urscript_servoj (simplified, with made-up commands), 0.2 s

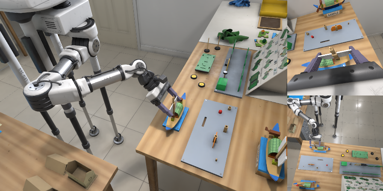R joints 84 92 -94 139 46 -65 -110, 706 -82 130, 72 -2 -69, -4 -100 0, 87. Torso joints 622. Base. Camera 874 -643 744, -35 64 -68, 91 41 -8
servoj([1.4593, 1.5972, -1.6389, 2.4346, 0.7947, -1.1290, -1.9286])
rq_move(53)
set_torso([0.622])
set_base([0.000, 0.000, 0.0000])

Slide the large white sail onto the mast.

servoj([1.4560, 1.5819, -1.6680, 2.4304, 0.7642, -1.1262, -1.9240])
rq_move(76)
